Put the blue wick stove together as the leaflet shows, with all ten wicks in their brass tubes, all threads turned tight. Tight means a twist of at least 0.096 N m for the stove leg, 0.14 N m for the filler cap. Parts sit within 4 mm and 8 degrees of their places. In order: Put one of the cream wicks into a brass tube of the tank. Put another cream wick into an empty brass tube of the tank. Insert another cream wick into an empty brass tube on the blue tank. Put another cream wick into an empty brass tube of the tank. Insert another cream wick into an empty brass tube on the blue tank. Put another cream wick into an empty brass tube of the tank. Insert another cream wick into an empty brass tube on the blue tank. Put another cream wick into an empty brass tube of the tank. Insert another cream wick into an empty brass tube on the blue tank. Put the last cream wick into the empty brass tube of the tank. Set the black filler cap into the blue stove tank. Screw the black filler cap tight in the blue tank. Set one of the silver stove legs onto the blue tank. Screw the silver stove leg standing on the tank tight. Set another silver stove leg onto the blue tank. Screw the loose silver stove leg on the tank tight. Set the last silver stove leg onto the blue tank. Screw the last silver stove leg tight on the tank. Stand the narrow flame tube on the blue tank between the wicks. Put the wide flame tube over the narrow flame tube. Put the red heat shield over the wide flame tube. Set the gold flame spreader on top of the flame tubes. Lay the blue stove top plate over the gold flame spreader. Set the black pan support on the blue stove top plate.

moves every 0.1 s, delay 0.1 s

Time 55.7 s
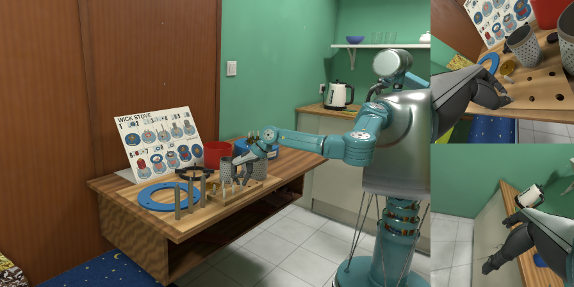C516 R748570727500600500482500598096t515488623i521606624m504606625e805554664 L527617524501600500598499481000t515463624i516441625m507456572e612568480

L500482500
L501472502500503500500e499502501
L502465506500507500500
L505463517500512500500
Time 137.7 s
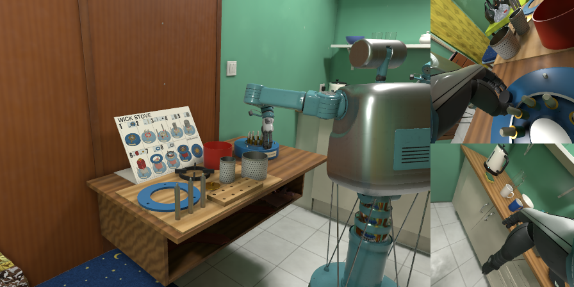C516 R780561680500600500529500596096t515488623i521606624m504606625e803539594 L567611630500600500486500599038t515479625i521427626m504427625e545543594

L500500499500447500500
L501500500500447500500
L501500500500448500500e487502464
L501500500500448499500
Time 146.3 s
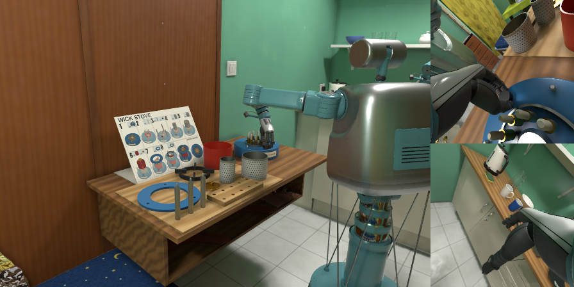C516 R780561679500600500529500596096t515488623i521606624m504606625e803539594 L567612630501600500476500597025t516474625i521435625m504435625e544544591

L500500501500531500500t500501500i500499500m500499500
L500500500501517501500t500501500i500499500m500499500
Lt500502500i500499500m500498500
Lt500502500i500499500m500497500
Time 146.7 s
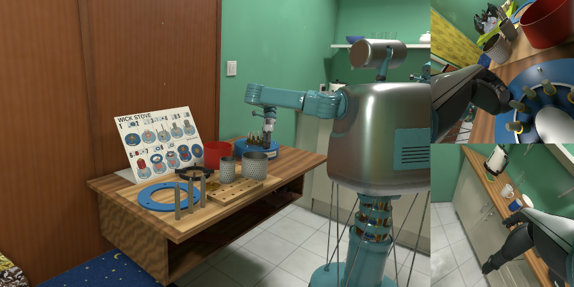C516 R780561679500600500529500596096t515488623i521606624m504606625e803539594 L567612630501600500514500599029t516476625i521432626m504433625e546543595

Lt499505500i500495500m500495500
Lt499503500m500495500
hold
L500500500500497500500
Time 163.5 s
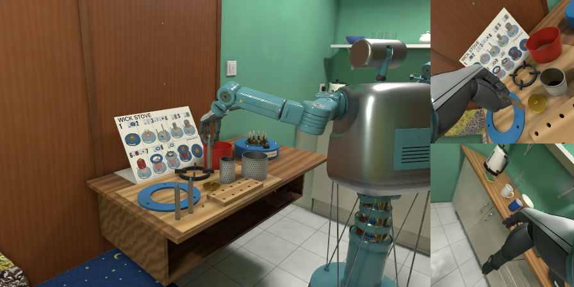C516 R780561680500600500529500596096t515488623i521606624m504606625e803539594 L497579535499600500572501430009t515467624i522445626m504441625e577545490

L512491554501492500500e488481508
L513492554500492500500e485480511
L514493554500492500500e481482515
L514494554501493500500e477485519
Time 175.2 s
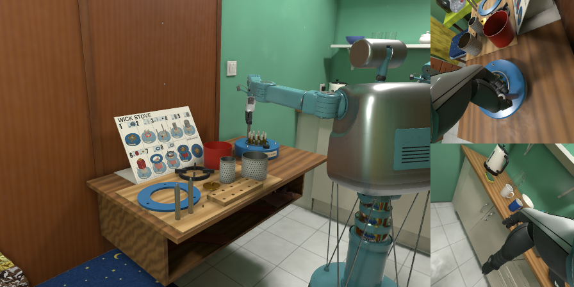C516 R780561680500600500529500596096t515488623i521606624m504606625e803539594 L549590675506593537515463592014t515470625i521441626m504440626e559541611

L499500501500508500500
L499500501500520500500
L498500502501535500500
L497500502501548499500e489496489
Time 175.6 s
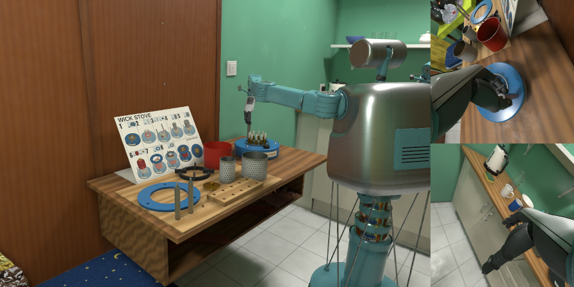C516 R780561680500600500529500596096t515488623i521606624m504606625e803539594 L549590676513593535533463587014t516469625i521441625m504440625e559541611

L497500503500554500500
L498500504500556500500
L498500504501557500500i500506498
L499500504501557499500e489498486
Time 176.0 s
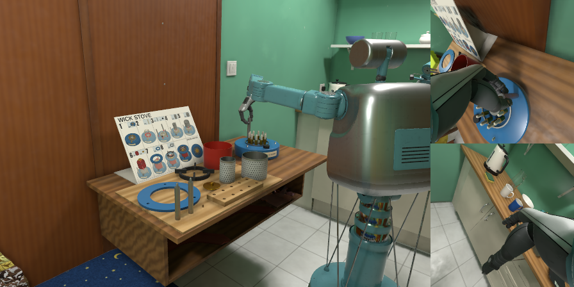C516 R780561680500600500529500596096t515488623i521606624m504606625e803539594 L549590676534593515585463538014t516469625i521441625m504440625e555540607

L500500504500556500500e492496490
L501500504500556500500t499488496m500505498
L502500504501557499500t499487496i499507498
L502500503500557499500t500486496m500506498
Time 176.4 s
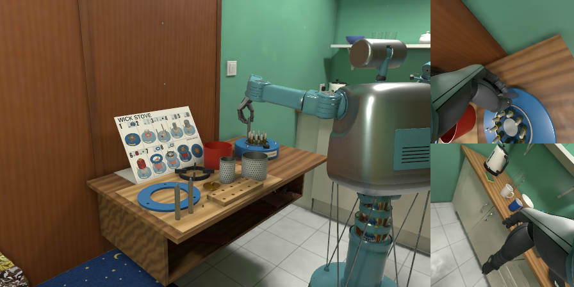C516 R780561679500600500529500596096t515488623i521606624m504606625e803539594 L550590677534593485585463463013t516468624i521441625m504440625e551539602

L503500503500557499500
L503500502500556499500t499486496e499503498
L504500501500556499500m501505498
L504500500500556499500
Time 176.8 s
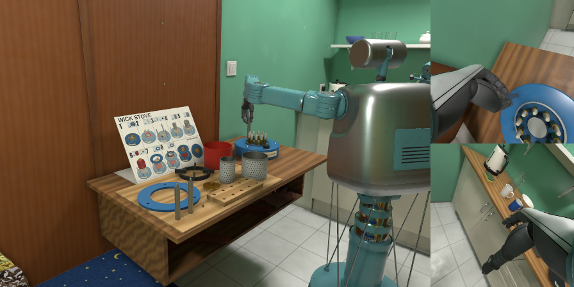C516 R780561679500600500529500596096t515488623i521606624m504606625e803539594 L550590677512593464530463412013t516469625i521441625m503440625e550541601

L504500499500557499500
L503499498500557499500e508501511
L503500498499557499500
L502500497499557500500
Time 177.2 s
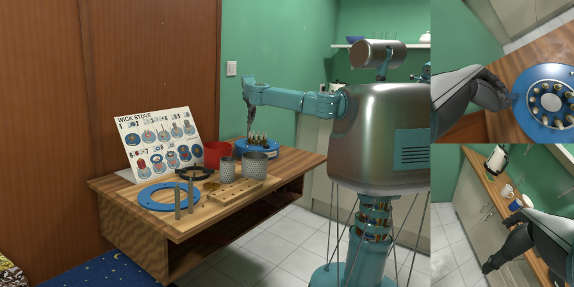C516 R780561679500600500529500596096t515488623i521606624m504606625e803539595 L551590676482593468455463419013t517468625i521441626m504440626e551543603

L502500497499557500500
L501500496499557500500
L500500496499557500500
L500500496499556500500t497487496i500508497e514495514
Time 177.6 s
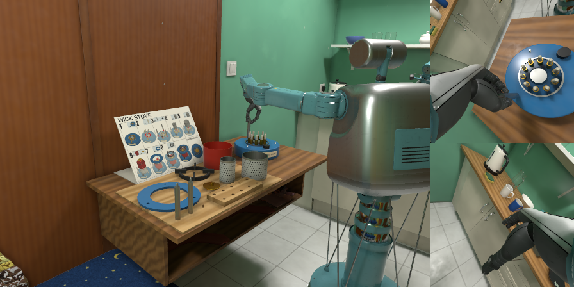C516 R780561679500600500529500596096t515488623i521606624m504606625e803539594 L551590676464593492410463478013t517468624i521440626m504440626e556544609

L499500496499556500500e512494510
L498500496499557500500e510496509
L497500497499557501500e508497507
L497500498500556501500t498488497i499507498
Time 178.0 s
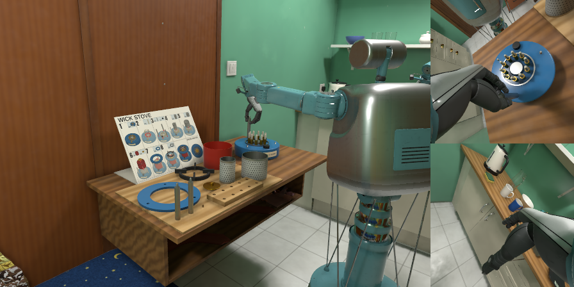C516 R780561679500600500529500596096t515488623i521606624m504606625e803539595 L550590675470593521423463552013t516468624i521441625m504439626e560542613

L497500498500549501500t499495499i500503499m500503499
L498500499500537501500t501500500i500499500m500499500
L499500500499522501500t500501500
L499500500500509500500t500501499i500498500m500497500
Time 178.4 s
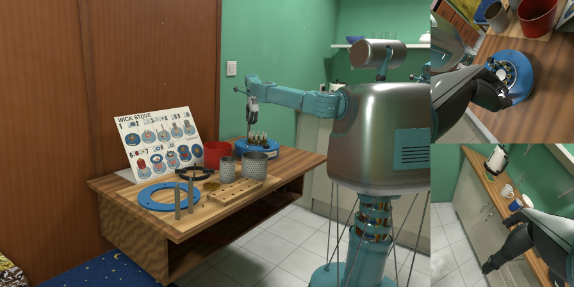C516 R780561680500600500529500596096t515488623i521606624m504606625e803539594 L550590675488593535469463587015t516469625i522440625m504439626e561542613

L500500500500502500500t499502499i500498500m500497500
Lt500503500i500496500m500496500
Lt499508500i500491500m500492500
Lt499506500
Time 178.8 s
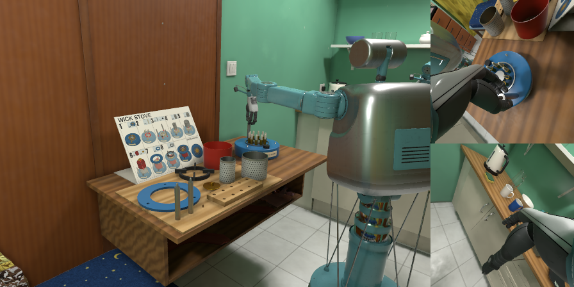C516 R780561679500600500529500596096t515488623i521606624m504606625e803539594 L550590675489593536473463589022t516472624i522436625m504435626e561542613

hold
hold
L501500500500491500500
L502500500500479500500
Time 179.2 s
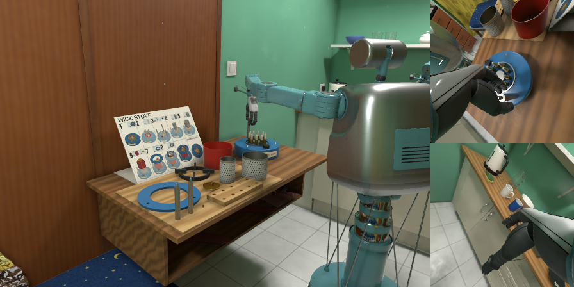C516 R780561679500600500529500596096t515488623i521606624m504606625e803539594 L550590675489593535471463588033t515477624i522430625m504429626e561542613

L503500501500464500500
L503500502500451500500
L504500503500444500500e498499499
L503500503500442500500
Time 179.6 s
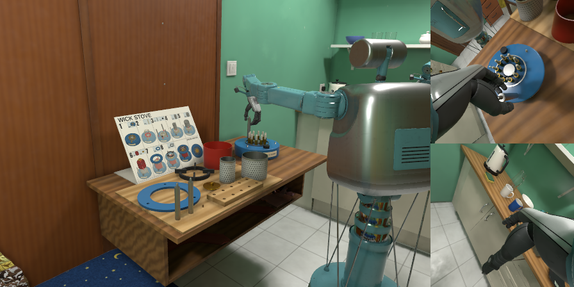C516 R780561680500600500529500596096t515488623i521606624m504606625e803539594 L550590675471593523428463558033t515477624i522430625m504429626e562543614

L502499504500441500500
L501500504500441500500
L500500504500442500500
L499500504500442500500e486499484
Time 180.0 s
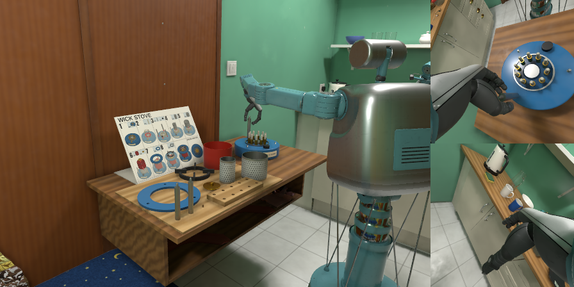C516 R780561679500600500529500596096t515488623i521606624m504606625e803539595 L551590676463593493409462483033t515477624i522430625m504429626e558543611

L499500504500441500500e486497483
L498500503500441500500e487497485
L497500503500441500500
L496500502500441500500
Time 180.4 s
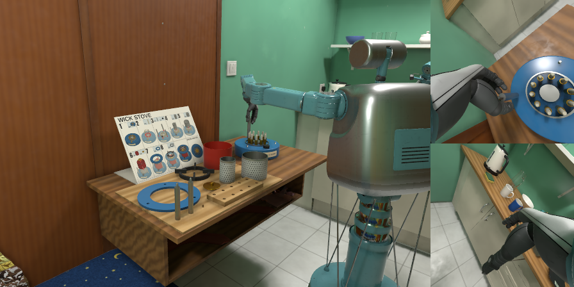C516 R780561679500600500529500596096t515488623i521606624m504606625e803539595 L550590676481592467454462420033t515477624i522430625m504429626e553543605

L496500502501441500500
L496500501501441500500e494496490
L496500500501442499500e497492496
L496500499500441500500
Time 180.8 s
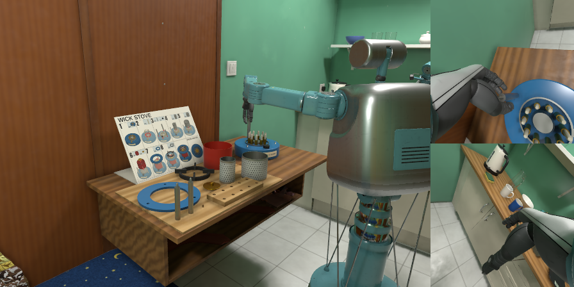C516 R780561680500600500529500596096t515488623i521606624m504606625e803539595 L550590677512593464531462413033t515477624i522430625m504429626e550542601

L496500498500441500500
L497500498500441500500
L497500497500441500500
L498500496500441500500e507496510
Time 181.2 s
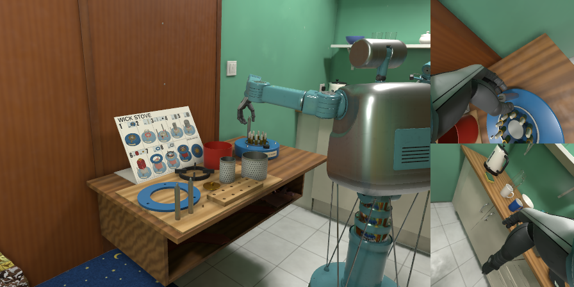C516 R780561680500600500529500596096t515488623i521606624m504606625e803539594 L549590677535593486586462466033t515477624i522430625m504429626e550540601

L500500496500442500500
L500500496500441500500t500499500i499501500m500502500
L501501496499441500500t500495500i499505500m500506500
L502500496499442500500i500505500
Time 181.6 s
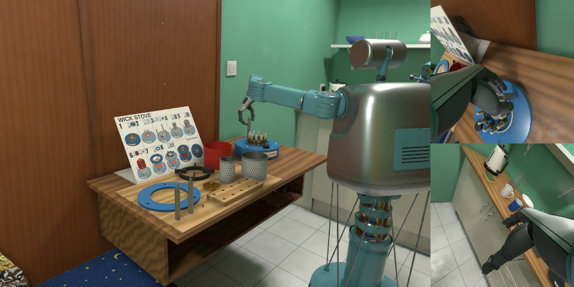C516 R780561679500600500529500596096t515488623i521606624m504606625e803539594 L549590676534592518581462544032t515477624i521430625m504430626e553540605

L502500497500450501500t500495500i500505500m500506500e509500510
L502500497500462501500t500496500i500506500m500506500
L501500498500477500500t500496500i500505500m500506500
Lt500496500i500506500m500506500
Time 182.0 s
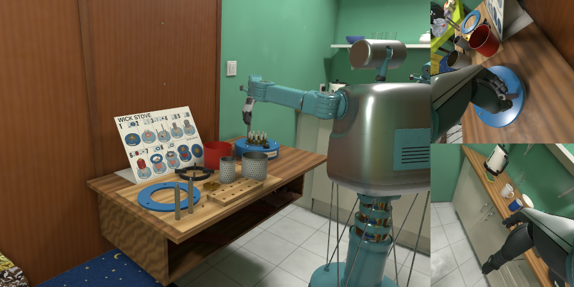C516 R780561680500600500529500596096t515488623i521606624m504606625e803539595 L549590676515593534538462584019t515471624i521437626m504438626e557540609

Lt500501500i500506500m500506500
Lt500499499i500502499m500502499
L500500501500500500500t500493498i500503498m501502498
Lt501486497i500505498m501503498
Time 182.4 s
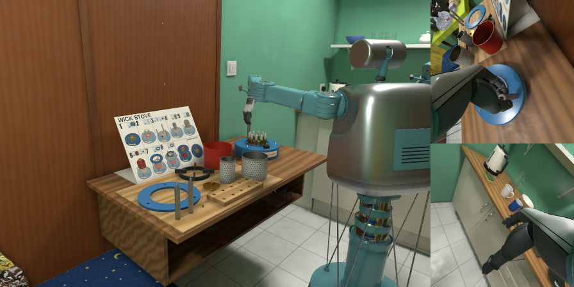C516 R780561679500600500529500596096t515488623i521606624m504606625e803539595 L549590675514593535535462586016t515472624i521441626m504442626e557541610

Li500507498m501504498
L499500501500509500500t501490498i499506498
L498500501500521500500m500506498
L497500502500536500500t500489497i499507498
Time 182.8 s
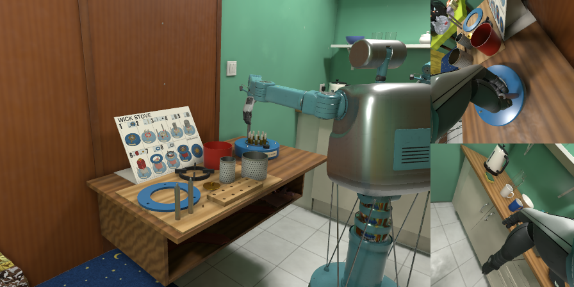C516 R780561679500600500529500596096t515488623i521606624m504606625e803539595 L549590676518593533542463583014t516469624i521441625m504440626e558541610

L497500504501549500500e491495490
L498500504501556500500
L499501505501558500500i500507497m501506497
L500501505500559500500
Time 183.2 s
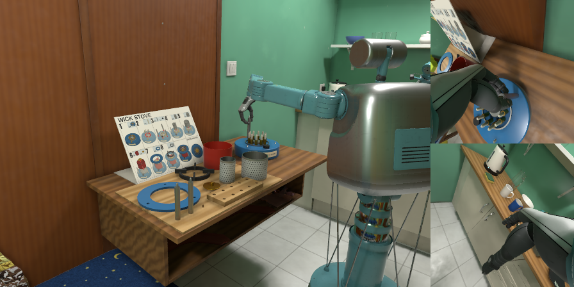C516 R780561679500600500529500596096t515488623i521606624m504606625e803539594 L549590676535593514586463534014t515469624i521441626m503441626e554539606

L501500505500559499500t501488496
L502500504500559499500t501487496i499507498e492501489
L503500504501559499500e494499493
L504500503501558499500
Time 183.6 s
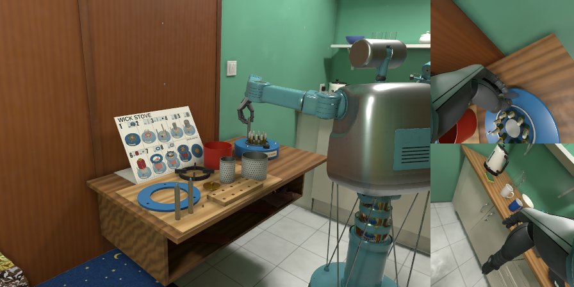C516 R780561679500600500529500596096t515488623i521606624m504606625e803539594 L549590677533593482582462457013t516469624i521441625m504441626e551540602

L504500502500558499500
L504500502500559500500
L505500501500559500500
L505500499500559499500e504502506
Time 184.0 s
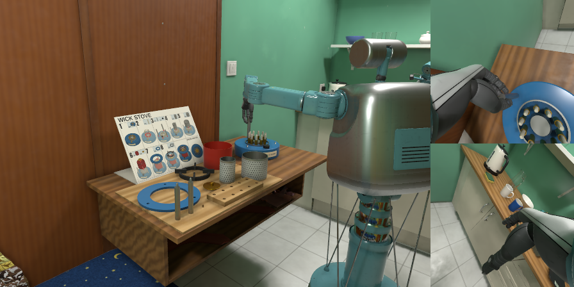C516 R780561679500600500529500596096t515488623i521606624m504606625e803539594 L550590677508593463521463410013t516469624i521441625m504441626e550542601

L504500498500559499500e506501510
L504500497499559500500e510502513
L503500497500559500500e512502515
L503501496500559500500
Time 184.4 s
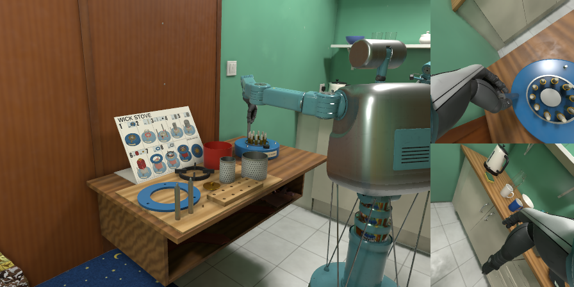C516 R780561680500600500529500596096t515488623i521606624m504606625e803539595 L551590677478593470445463425013t516469624i521441625m504441626e552543604

L502501495500559500500
L500500495499559501500
L499500495499559501500
L498501495500559501500t499488496
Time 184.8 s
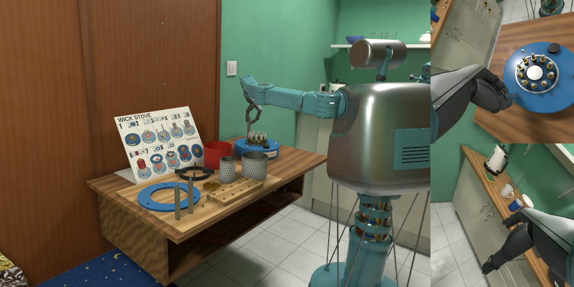C516 R780561680500600500529500596096t515488623i521606624m504606625e803539594 L551590676463593498407463493013t516469624i521441625m504441626e557544610

L497501496500559501500e509495508
L497500497500559501500
L496500497500558501500t499489497i500506498
L496500498500550500500t500495499i500503499m500503499
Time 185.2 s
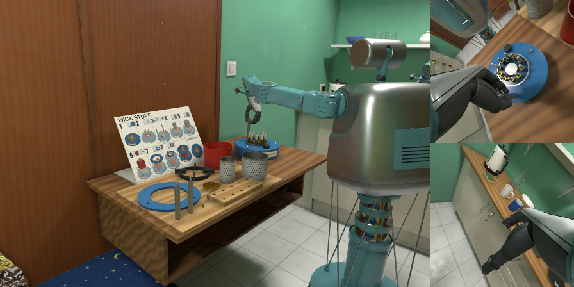C516 R780561680500600500529500596096t515488623i521606624m504606625e803539594 L550590675474593527435463566013t516469624i521441625m504441626e561542614

L496500499499538500500t500501500i500499500m500499500
L498500500500523501500
Lt500501500i500498500m500498500
L500500500500502500500t500502500i500498500m500497500
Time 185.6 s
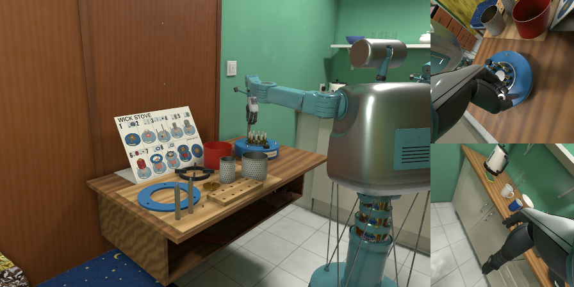C516 R780561680500600500529500596096t515488623i521606624m504606625e803539594 L550590675489593536472463589016t516471624i521440625m504440626e561542613

Lt500504500i500496500m500496500
Lt500508500i500490500m500490500
Lt500506500
Lt499502500
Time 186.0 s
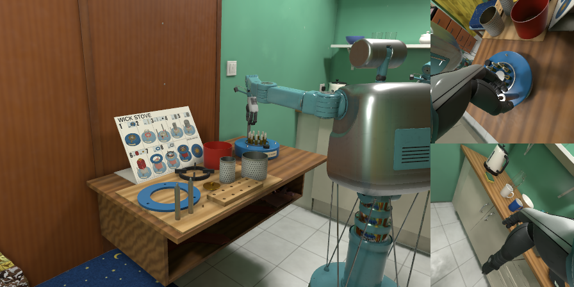C516 R780561679500600500529500596096t515488623i521606624m504606625e803539594 L550590675490593535473463589029t516477624i521433625m504433626e561542613

hold
L500500501500492500500
L501500501500480500500
L503501501500465500500e502499502
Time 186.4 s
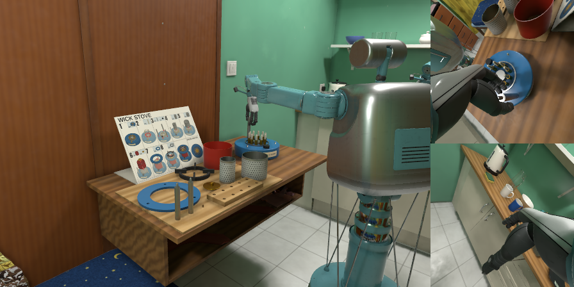C516 R780561679500600500529500596096t515488623i521606624m504606625e803539594 L550590675487593534466463586034t515477624i521429625m504429626e561542614

L504501501500452500500
L504500502500446501500
L503500503500444500500
L502500504500443500500
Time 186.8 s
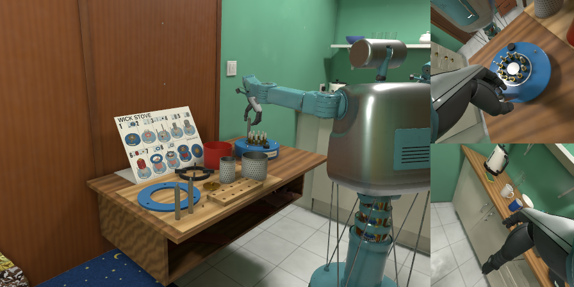C516 R780561679500600500529500596096t515488623i521606624m504606625e803539594 L550591675467593518419462544034t515477624i521429625m504429626e561543614

L501500504500443500500e489500490
L501500504500443500500e487498487
L499500504500443500500
L499500504500444500500
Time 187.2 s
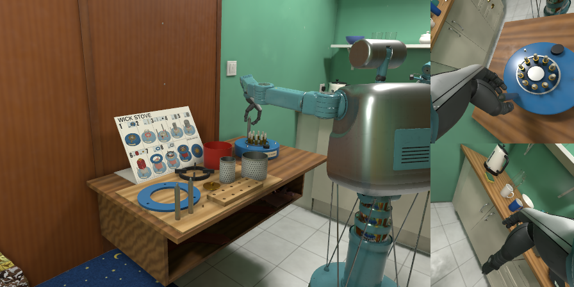C516 R780561680500600500529500596096t515488623i521606624m504606625e803539594 L551591676464593487413462469034t515477624i521429625m504429626e557543610

L498500503500444500500
L497500503500443500500
L497500503501443500500e489495486
L497500502501443500500
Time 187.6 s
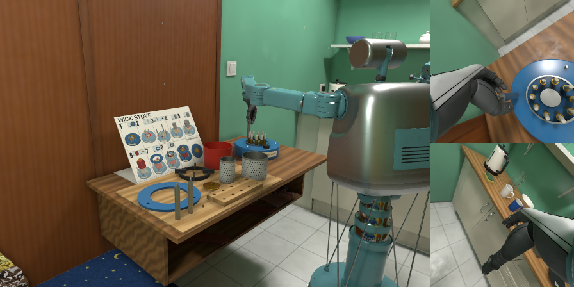C516 R780561680500600500529500596096t515488623i521606624m504606625e803539594 L550591677485592465464462415034t515477624i521429625m504429626e552544605

L496500501500443499500
L496500500500443499500
L495500499500443500500e498494496
L496500499500443501500e501493500
